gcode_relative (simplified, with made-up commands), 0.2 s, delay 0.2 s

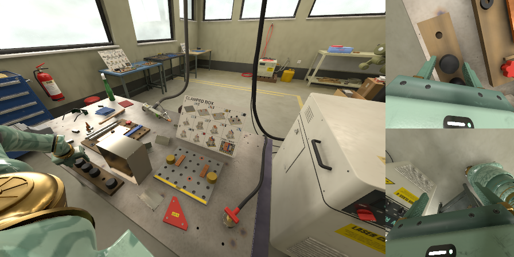R 267 -480 252, -1 0 -100, -91 42 1, 110. L 187 810 39, 14 31 -94, 91 -42 -1, 63. Base. Head 33 37. Camera 150 48 608, 67 44 -60, 55 -84 0

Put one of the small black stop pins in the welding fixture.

T2 G91 G1 X0.4 Y0.0 Z-0.4 A0.0 B0.0 C0.0 S33.5
